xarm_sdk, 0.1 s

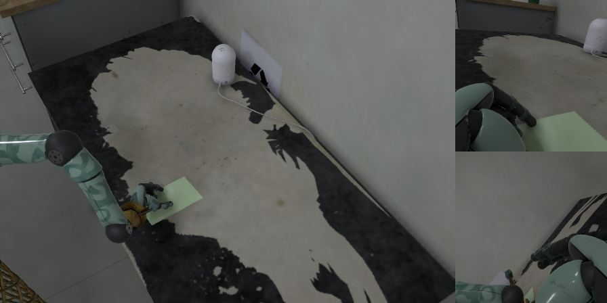R 358 -83 163, -24 96 15, 97 25 -6, 81, tips 13 -10 103, 18 89 104, 3 90 105. L 443 311 10, 57 54 -62, 69 -72 0, 24, tips 13 -14 104, 13 -65 105, 5 -36 62. Camera 754 -357 1051, -14 63 -77, 97 23 1
right.set_servo_cartesian([357.8, -83.5, 163.4, -22.6, -80.9, -53.1])
right.set_gripper_position(850)
right.move_thumb(12.6, -10.3, 103.3)
right.move_index(17.8, 89.0, 104.3)
right.move_middle(3.4, 89.6, 105.3)
left.set_servo_cartesian([443.2, 311.5, 10.5, 179.7, -51.7, 44.2])
left.set_gripper_position(252)
left.move_thumb(13.0, -13.8, 104.3)
left.move_index(12.8, -64.5, 105.3)
left.move_middle(5.1, -36.2, 62.4)

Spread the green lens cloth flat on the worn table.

right.set_servo_cartesian([357.8, -83.3, 163.5, -22.9, -81.0, -52.8])
left.set_servo_cartesian([444.4, 309.8, 8.5, 179.5, -51.5, 44.3])
left.set_gripper_position(183)
left.move_thumb(12.8, -17.5, 104.3)
left.move_index(12.9, -58.7, 104.8)
left.move_middle(5.1, -36.2, 60.4)
